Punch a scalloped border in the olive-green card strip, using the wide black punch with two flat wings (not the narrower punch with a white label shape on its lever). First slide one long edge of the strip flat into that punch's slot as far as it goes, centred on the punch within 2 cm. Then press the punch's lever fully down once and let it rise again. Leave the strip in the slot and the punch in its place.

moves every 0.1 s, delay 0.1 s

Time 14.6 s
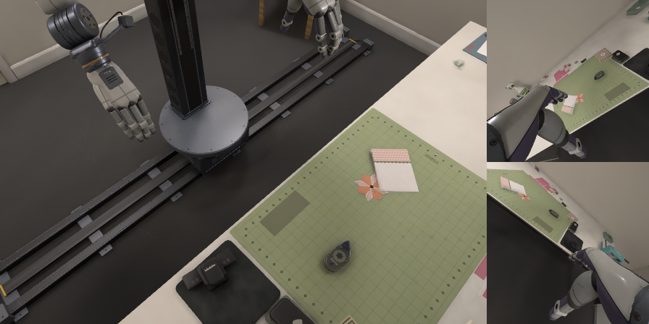C556 R434652379500600500568500427096t515488623i521606624m504606625r487607622l472604602e382543438 L530617403500600500432500573096t515512623i521394624m504394625r487393622l472396602e548596492

hold
B500496505
B500486518
B500473535
B499460551
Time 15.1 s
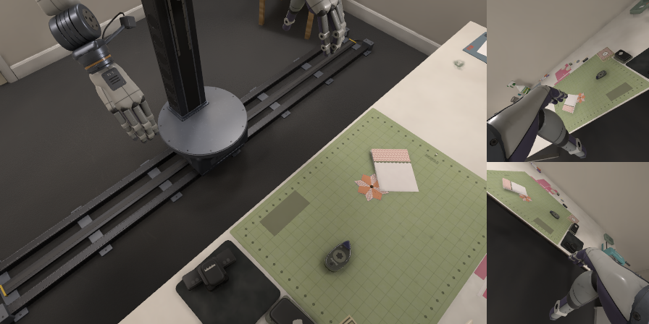C556 R436652378500600500570500428096t515488623i521606624m504606625r487607622l472604602e382543435 L531616404500600500430500571096t515512623i521394624m504394625r487393622l472396602e547596493

B497451562
B495447567
B493447568
B491453562
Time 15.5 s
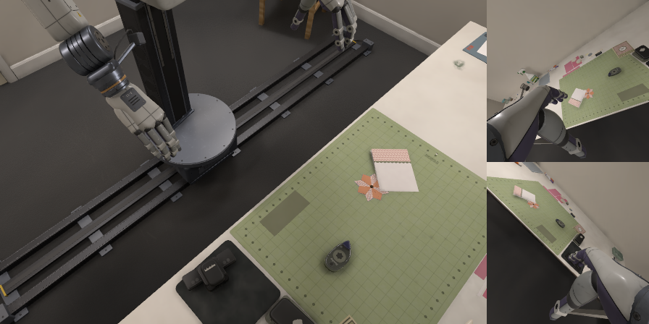C556 R450652364500600500582500443096t515488623i521606624m504606625r487607622l472604602e386543413 L538617408500600500418500557096t515512623i521394624m504394625r487393622l472396602e539596498

B490462551
B492474536
B496488517
hold
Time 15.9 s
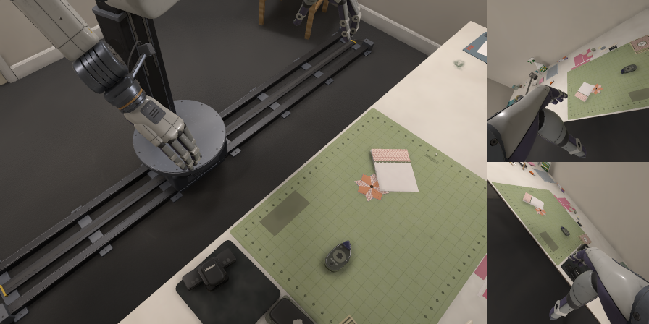C556 R459652357500600500589500455096t515488623i521606624m504606625r487607622l472604602e390543396 L541616413500600500411500545096t515512623i521394624m504394625r487393622l472396602e528596503

hold
hold
hold
hold
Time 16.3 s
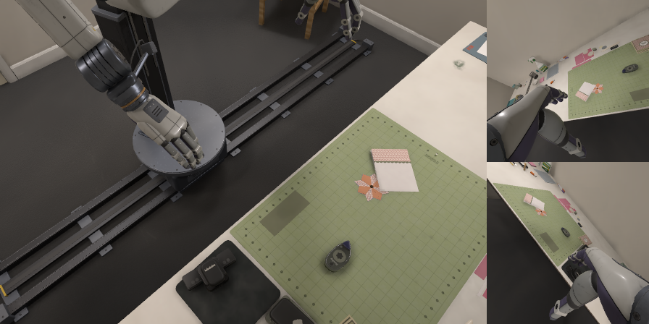C556 R460652358500600500589500455096t515488623i521606624m504606625r487607622l472604602e390543395 L542617414500600500411500545096t515512623i521394624m504394625r487393622l472396602e528596504

hold
hold
hold
hold
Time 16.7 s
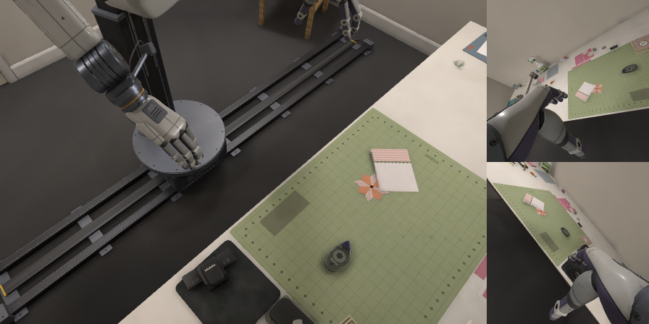C556 R459652358500600500589500455096t515488623i521606624m504606625r487607622l472604602e390543395 L541617414500600500411500545096t515512623i521394624m504394625r487393622l472396602e528596503

Rr500497501
Ri501500500m501500500r500476499l501488505
Ri502500500m502500500r501442481l505457504
Rr502440455l507437481
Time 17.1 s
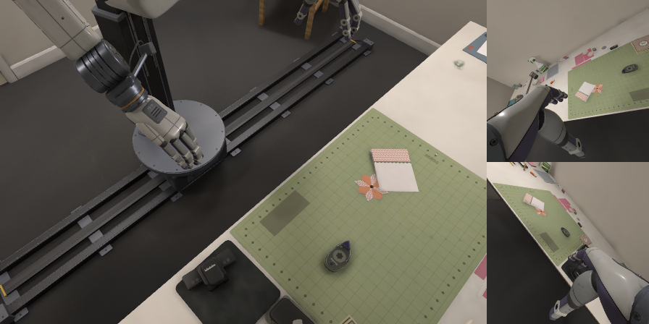C556 R459652358500600500589500455096t515488623i522605624m504606625r487591622l473597606e390543395 L541616414500600500411500545096t515512623i521394624m504394625r487393622l472396602e528596503

Ri502500500r502461450l505449456
Rl503477457
Rr501499488
Rl500501491
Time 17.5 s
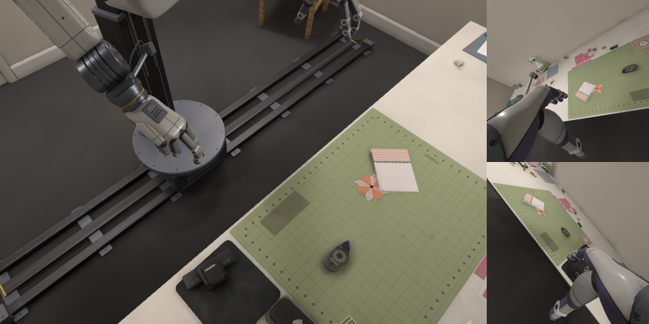C556 R459652358500600500589500455096t515488623i524605624m506606625r489540571l478538565e390543395 L541616414500600500411500545096t515512623i521394624m504394625r487393622l472396602e528596503

Rr501500498l500501497
R501500499500500499500r500500498l500500498
R502499496499500498500r500500496l501500499
R504498491497501496500
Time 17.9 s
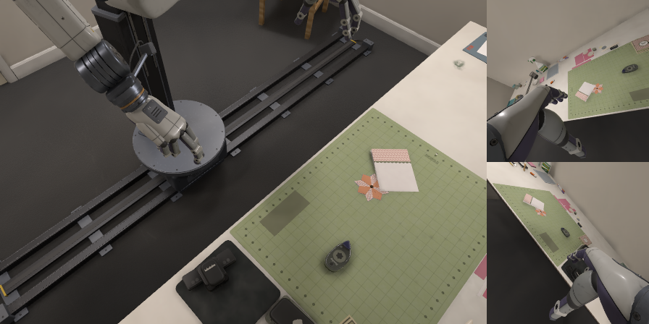C556 R460652358501600500589499455096t515488623i524605624m506606625r490540569l478539561e390544395 L541617414500600500411500545096t515512623i521394624m504394625r487393622l472396602e528596503

R507497487496501493500
R509497483495501491500
R510497479494502490500
R510497475492504489500e480524485
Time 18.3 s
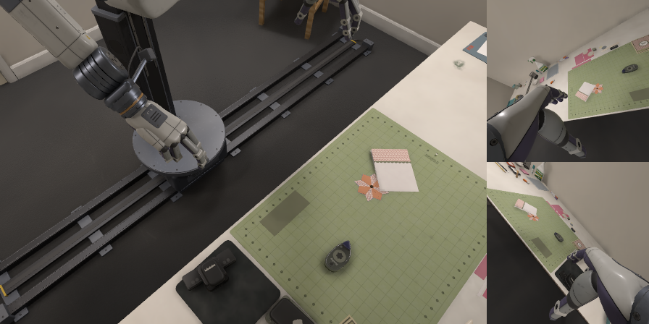C556 R463651352510599494588488454096t515488623i524605624m506606625r490540566l479539560e385548392 L541616414500600500411500545096t515512623i521394624m504394625r487393622l472396602e528596503

R510497472491505488500e477531483
R510498469490506488500e476537482
R509501467490507488500e478541482
R508503465490509489500e480546481
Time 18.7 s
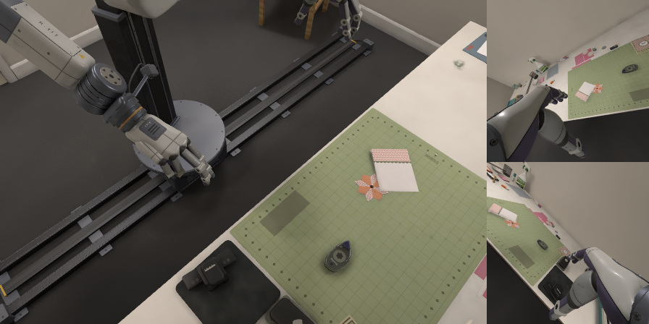C556 R468650340525595481581468451096t515488623i524605624m506606625r490540566l479539560e377559386 L541617414500600500411500545096t515512623i521394624m504394625r487393622l472396602e528596504

R508507466491511491500e483550481
R508511468492512493500e487555482
R507517470493513495500e492559483
R508522474494513497500e499562484
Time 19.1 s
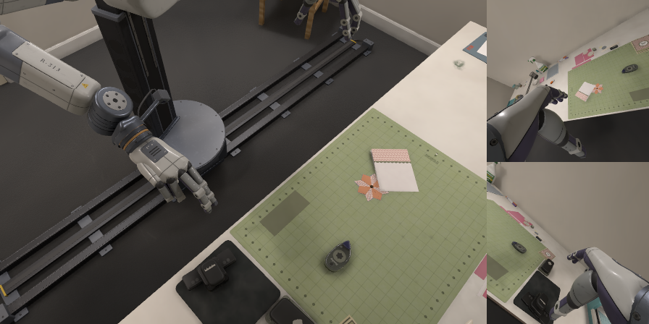C556 R471653326532588466569453444096t515488623i524605624m506606625r490540566l479539560e370579378 L541617414500600500411500545096t515512623i521394624m504394625r487393622l472396602e528596504

R511527480496513500500e504562486
R515531487499512502500
R518534494501511505500
R523535501504510506500
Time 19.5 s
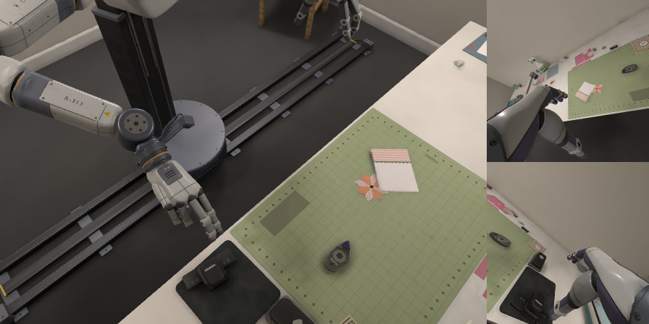C556 R475664318525587457558451435096t515488623i524605624m506606625r490540566l479539560e372603373 L541616414500600500411500545096t515512623i521394624m504394625r487393622l472396602e528596504

R528533508506508507500e531555495
R533528514508505506500e535550498
R538521518509503505500e538544500
R540519523511502505500e540542503
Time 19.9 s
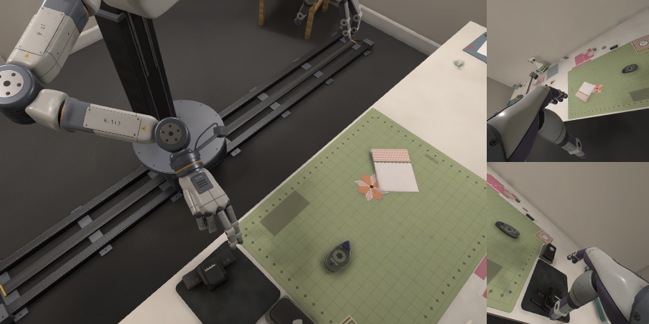C556 R485675321514592462555461426096t515488623i524605624m506606625r490540566l479539560e383625371 L541617414500600500411500545096t515512623i521394624m504394625r487393622l472396602e528596503

R540515526511500505500e541537505
R538513530512498504500e540533508
R537510532512496504500e538528509
R534507532511495504500e537523510
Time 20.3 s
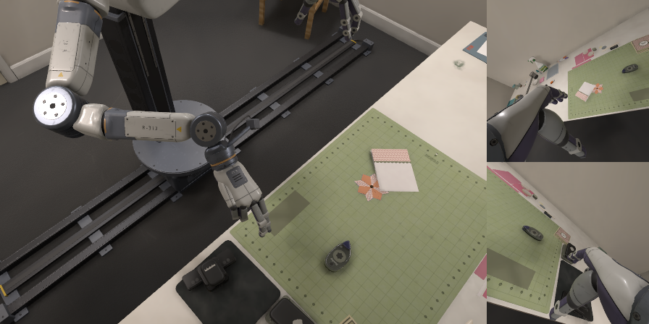C556 R502683333507598480558479421096t515488623i524605624m506606625r490540566l479539560e399641373 L541616414500600500411500545096t515512623i521394624m504394625r487393622l472396602e528596503

R531505532510495504500e534518510
R527504530509495504500e530514509
R523502527507495503500e526511508
R519501522506495503500e521509508
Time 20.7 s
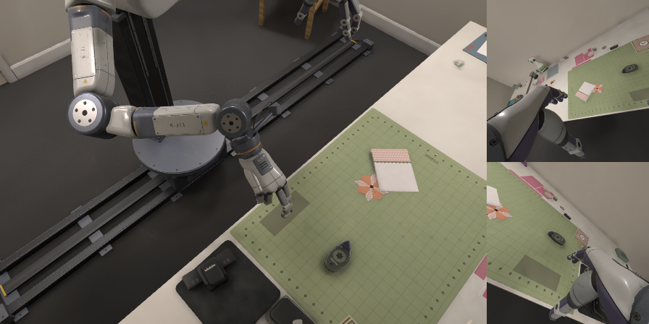C556 R514685346502600494564494424096t515488623i524605624m506606625r490540566l479539560e413649376 L541617414500600500411500545096t515512623i521394624m504394625r487393622l472396602e528596503

R514500518505496502500e516506506
R509500512504497501500e511503504
R505500507
hold
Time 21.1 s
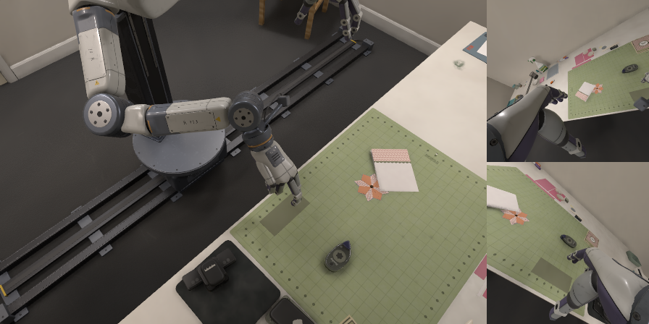C556 R519685353500600500568500427096t515488623i524605624m506606625r490540566l479539560e420652379 L541616414500600500411500545096t515512623i521394624m504394625r487393622l472396602e528596503

hold
hold
R502510497
R504522494
R507534492
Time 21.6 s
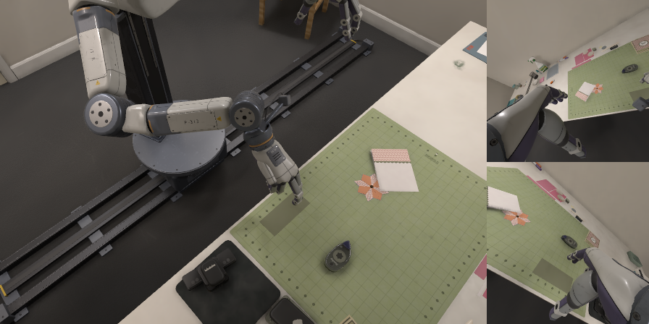C556 R520686353500600500568500427096t515488623i524605624m506606625r490540566l479539560e421652379 L541616414500600500411500545096t515512623i521394624m504394625r487393622l472396602e528596503

R508537491
R508535492
R506527493
R503515496
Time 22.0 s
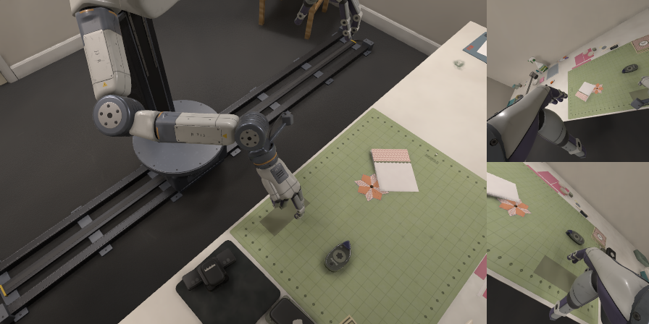C556 R523700350500600500568500427096t515488623i524605624m506606625r490540566l479539560e424656383 L541617414500600500411500545096t515512623i521394624m504394625r487393622l472396602e528596503

R501506499
hold
hold
R500501500
R500503501
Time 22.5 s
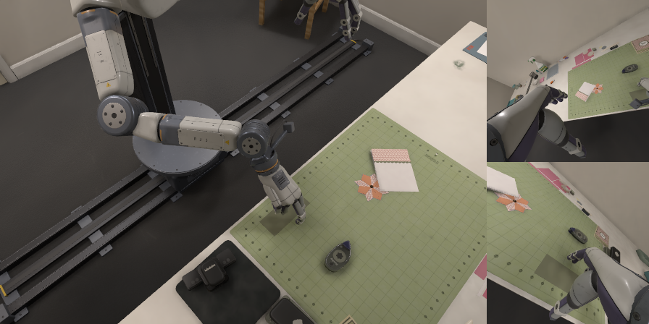C556 R524704349500600500568500427096t515488623i524605624m506606625r490540566l479539560e425657384 L541616414500600500411500545096t515512623i521394624m504394625r487393622l472396602e528596503

R500505502
R501506502
R501506502
R500506502
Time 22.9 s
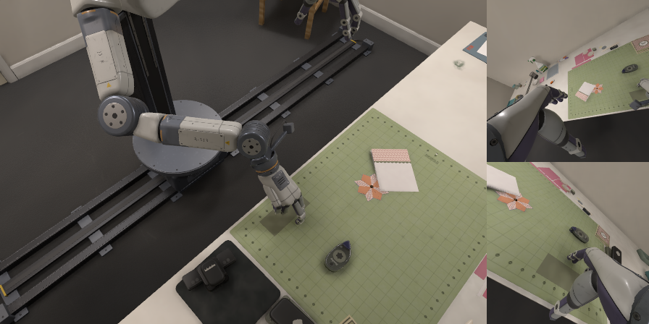C556 R524705349500600500568500427096t515488623i524605624m506606625r490540566l479539560e425657384 L541617414500600500411500545096t515512623i521394624m504394625r487393622l472396602e528596503

R500505501
R500505500
R500500500
hold
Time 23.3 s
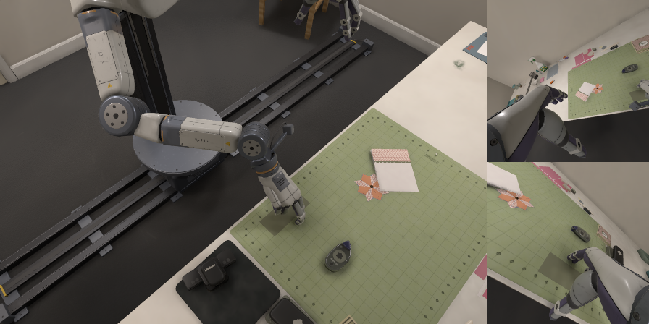C556 R524707350501600500568499427096t515488623i524605624m506606625r490540566l479539560e425658385 L541616414500600500411500545096t515512623i521394624m504394625r487393622l472396602e528596503

Rm501500500
hold
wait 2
R500502500
R500503501
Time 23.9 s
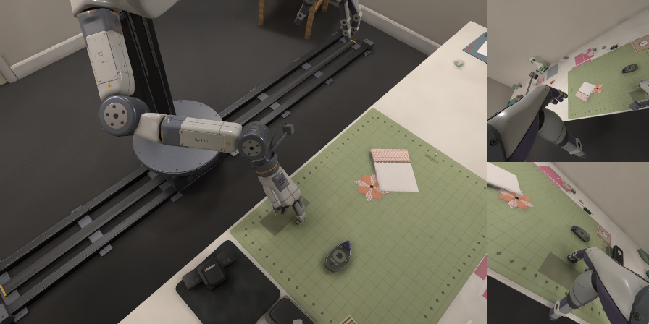C556 R524707350500600500568500427096t515488623i524605624m507606625r490540566l479539560e425658385 L541617414500600500411500545096t515512623i521394624m504394625r487393622l472396602e528596503

R497503503
R494503507m499500500
R490503510
R488502512
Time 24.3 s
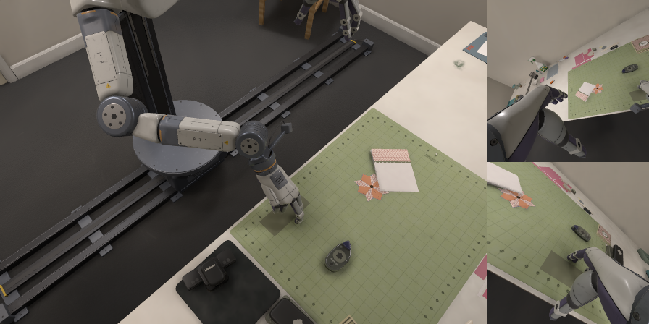C556 R523707351501600500568499427096t515488623i524605624m507609624r490540566l479539560e424659385 L541616414500600500411500545096t515512623i521394624m504394625r487393622l472396602e528596503

R486502513m500496501
R486502514
R487502514m500495502
R488502513
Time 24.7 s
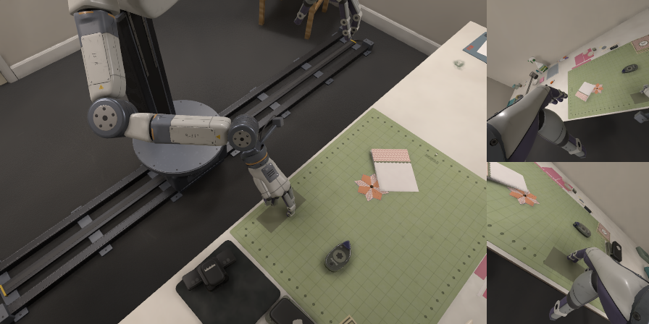C556 R517707357501600499568499427096t515488623i524605624m506609624r490540566l479539560e418660385 L541616414500600500411500545096t515512623i521394624m504394625r487393622l472396602e528596503

R490502511m500494502
R491502508
R494502505
Rm500494501
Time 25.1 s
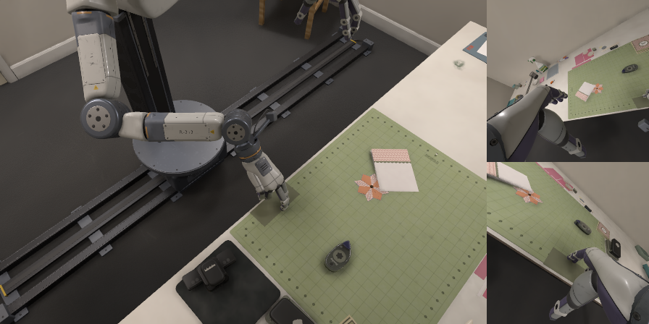C556 R514707360501600499568499427096t515488623i524605624m506608625r490540566l479539560e413660385 L541616414500600500411500545096t515512623i521394624m504394625r487393622l472396602e528596503

hold
hold
hold
R498503503
R495503505m501495500
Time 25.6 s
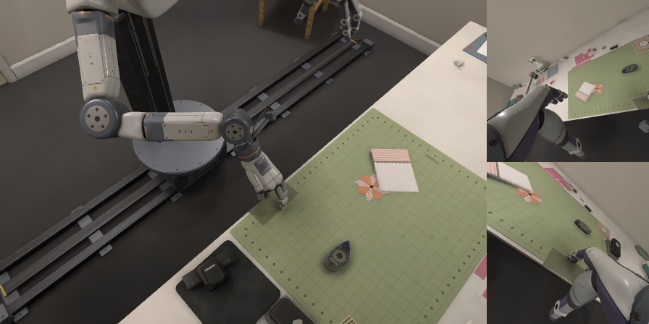C556 R514707361501600499568499427096t515488623i524605624m506607626r490540566l479539560e413660385 L541616414500600500411500545096t515512623i521394624m504394625r487393622l472396602e528596503

R494503507
R494502506
R497497503
R500492499i500498501m499497501
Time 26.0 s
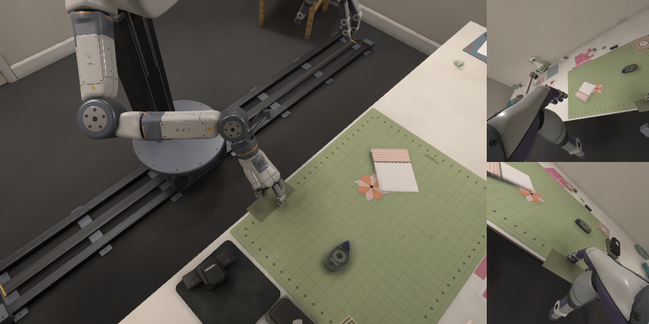C556 R512707363501600499568499427096t515488623i524605624m507605625r490540566l479539560e411661385 L541616414500600500411500545096t515512623i521394624m504394625r487393622l472396602e528596503

R502492497499500500500t500505502i500496502m499497501r500500499l500500499
R501496498497500498500t500505501m499499500r500501500l500501500
R500501499495500496500t500504501
R500502499495500494500t500505502m500499500
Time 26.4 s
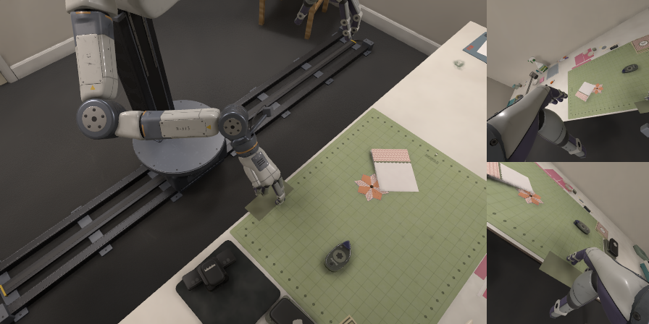C556 R512705362501600498568498427094t515491624i524601626m506601626r490540566l479539559e411660384 L541617414500600500411500545096t515512623i521394624m504394625r487393622l472396602e528596503

R499503500494500494500t500516503i500496501m500493500r500500498l500500498
R499503500492499493500t500505500i500500499m500496500r500499500l500499500
R498505501491500492500t500500499i500501499m500496500
R498505501491500491500t500495498i500497498m500496500l500500501
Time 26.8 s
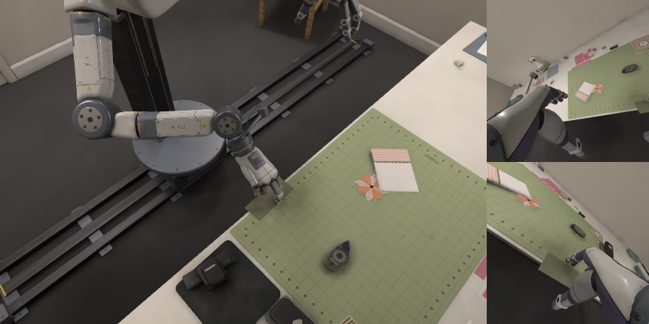C556 R512706362510599489568485428078t515503627i524596627m506596626r490540565l479539559e407662386 L541617414500600500411500545096t515512623i521394624m504394625r487393622l472396602e528596503

R498505501490500490500t500500499i500497498
R498504500489500490500m500496499e486508509
R498505501488500489500t500504500m500496500e486510511
R498505501488500489500t500504500i500496500m500495500
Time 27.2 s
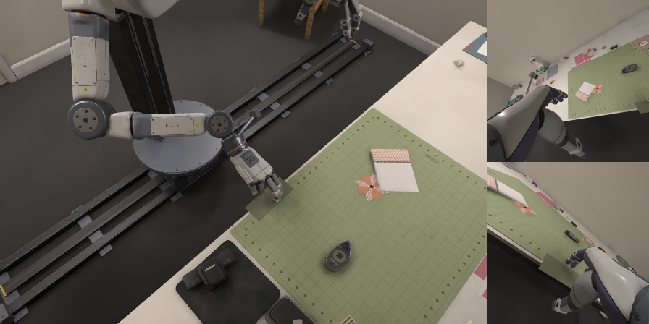C556 R512708362523594476565467431077t515500625i523592626m506592626r490540566l479539560e401665389 L541616414500600500411500545096t515512623i521394624m504394625r487393622l472396602e528596503

R498506501488500488500t500504500i500495500
R498505500488500488500t500504500i500495500m500495500
R497505500487500488500t500504500i500495500
R498504500487500488500t500504500i500495500m500495500
